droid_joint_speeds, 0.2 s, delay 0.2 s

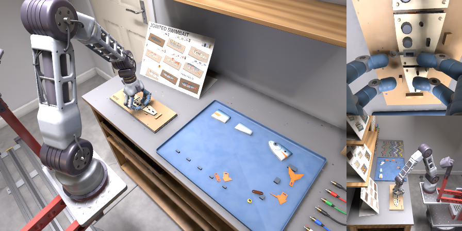R joints -24 20 125 -16 41 37, 705 123 38, 0 -20 -98, 100 -1 0, 35, tips 18 -27 131, 18 24 131, -18 19 129, -18 -19 129. Torso joints 303. Base. Camera 290 -616 806, 44 54 -72, 70 -71 -9

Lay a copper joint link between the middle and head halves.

[0.00, -0.02, -0.01, 0.01, 0.02, -0.01, 0.69, 0.000, 0.007, 0.000, 0.000, 0.000, 0.000, 0.000, 0.000, 0.000, 0.000, 0.000, 0.000, 0.000, 0.000, 0.000, 0.00]
